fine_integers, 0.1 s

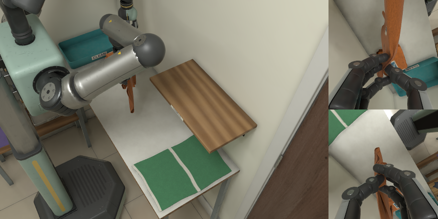R 368 -87 1112, 0 1 -100, -85 53 0, 0, tips 0 -7 143, 23 -9 141, 0 10 149, -23 -4 144. L 543 188 1110, 0 -2 -100, -85 53 -1, 2, tips 0 11 144, 23 1 145, 0 -8 149, -23 13 140. Base. Camera -11 -1010 2130, 34 53 -78, 85 -53 1
36768,-8735,111196,-15193,27412,52,0,0,-668,14298,2303,-851,14096,0,1023,14867,-2303,-410,14413,54265,18776,110968,15262,-27367,245,172,0,1121,14388,2303,106,14507,0,-821,14871,-2303,1275,13978,0,0,0

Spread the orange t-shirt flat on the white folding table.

36965,-8789,111068,-15109,27458,9,0,0,1347,13050,2303,-816,14071,0,-1018,13930,-2303,-1121,13938,54490,18873,110863,15275,-27366,214,0,0,-1193,13105,2303,1051,14012,0,1166,13949,-2303,1281,13986,-1159,14,-2
